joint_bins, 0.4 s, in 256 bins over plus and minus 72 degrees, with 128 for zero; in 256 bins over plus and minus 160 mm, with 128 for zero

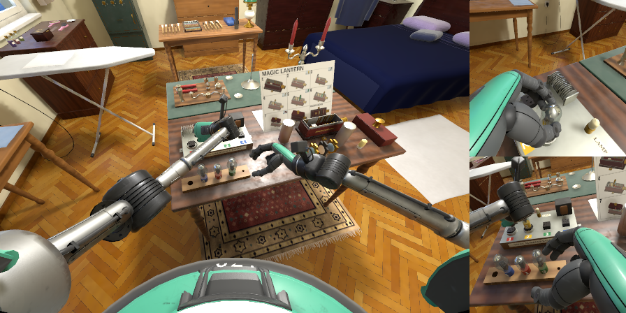R joints 15 59 -43 126 37 -33 78, 403 -66 206, 1 74 -67, 100 -2 -1, 52, tips 15 13 124, 24 80 125, 6 80 125, -10 40 66, -21 39 60. L joints 45 -1 -47 50 -24 -83 147, 647 124 129, 67 2 -74, 2 -100 0, 24, tips 16 -26 124, 24 -65 125, 6 -66 124, -10 -43 57, -22 -42 52. Torso joints 368. Base. Head 0 50. Camera 87 0 640, 62 0 -78, 0 -100 0

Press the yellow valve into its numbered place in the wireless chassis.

129 128 128 127 129 128 127 139 128 128 128 128 128 128 128 128 128 128 128 128 128 128 128 130 126 126 121 129 132 131 22 128 127 127 128 129 127 128 129 128 128 128 127 127 127 127 128 128 128 128 128 128
